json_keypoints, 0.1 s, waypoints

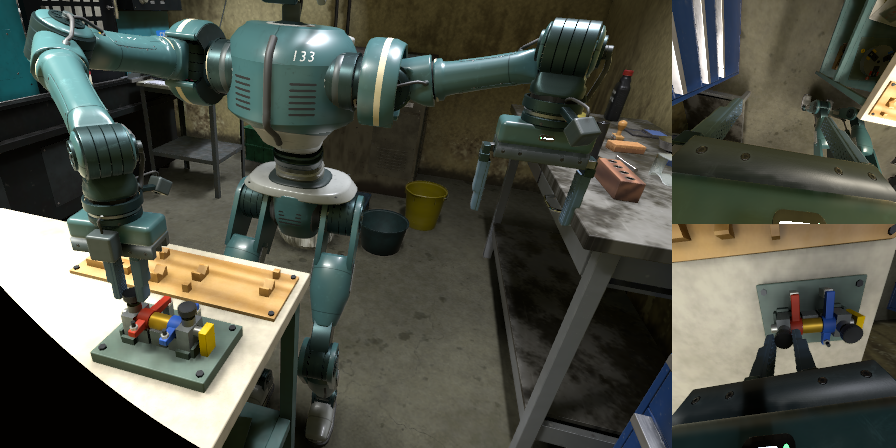R 539 -48 101, 0 0 -100, -15 99 0, 23. L 356 468 252, 0 0 -100, 0 -100 0, 110. Base. Camera 936 335 488, -86 -19 -47, -26 96 7
{"right": {"points": [538.6, -47.9, 221.3, 542.0, -69.2, 101.3, 535.7, -26.2, 101.4]}, "left": {"points": [356.4, 467.9, 371.7, 356.5, 402.9, 251.6, 356.5, 532.9, 251.7]}, "base": [0.0, 0.0, 0.000]}

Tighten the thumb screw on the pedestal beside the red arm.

{"right": {"points": [538.6, -47.6, 221.2, 536.0, -64.0, 101.2, 541.6, -30.9, 101.2]}, "left": {"points": [356.6, 467.9, 371.6, 356.6, 402.9, 251.6, 356.6, 532.9, 251.6]}}
